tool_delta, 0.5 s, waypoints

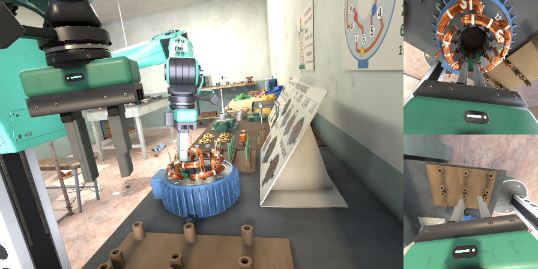R -126 89 263, 1 100 0, -100 1 -4, 32. L -75 186 575, -14 99 -5, 29 -1 -96, 14. Base. Camera 1122, -3 23 97, 99 13 0

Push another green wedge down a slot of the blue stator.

R500500500500499501500 L504499527500500500486 B500500500
